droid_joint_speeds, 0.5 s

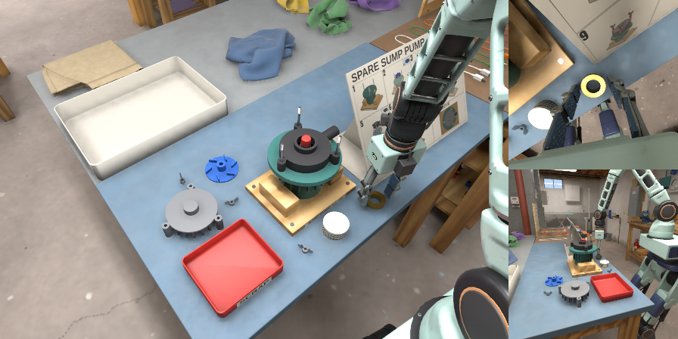R joints 22 34 -10 126 17 21 -33, 361 -196 37, 1 0 -100, -22 -97 0, 60. Torso joints 396. Base. Camera 65 292 724, 57 -30 -76, -50 -87 -3

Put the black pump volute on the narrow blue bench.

[-0.30, -0.47, -0.21, 0.02, -0.22, 0.44, 0.31, 0.51, 0.000, 0.000, 0.000, 0.000]
